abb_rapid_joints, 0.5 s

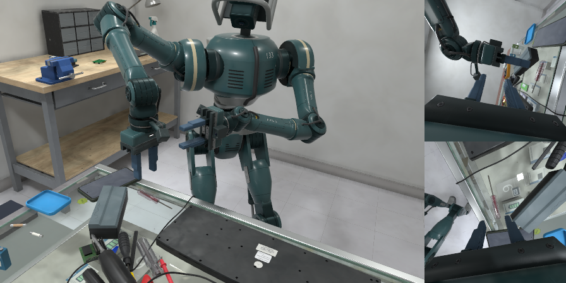R joints -33 129 12 94 -56 65 -24, 444 -426 81, -1 0 -100, 59 -81 -1, 42. L joints 56 -10 -75 86 -2 -27 143, 431 -321 160, 44 -90 0, -1 0 -100, 40. Torso joints 378. Camera 1189 -513 530, -85 30 -44, 31 95 6
T_ROB_R: MoveAbsJ [-32.6,129.0,11.8,94.5,-56.3,64.7,-24.0], vmax, fine, tool0;
T_ROB_R: g_MoveTo 41.8;
T_ROB_L: MoveAbsJ [56.1,-10.0,-74.6,85.9,-2.3,-26.9,143.2], vmax, fine, tool0;
T_ROB_L: g_MoveTo 40.2;
Set_torso [377.8];

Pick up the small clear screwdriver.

T_ROB_R: MoveAbsJ [-38.0,128.1,11.4,94.5,-58.3,59.3,-23.7], vmax, fine, tool0;
T_ROB_R: g_MoveTo 31.8;
T_ROB_L: MoveAbsJ [56.1,-9.9,-74.6,86.0,-2.3,-26.9,143.2], vmax, fine, tool0;
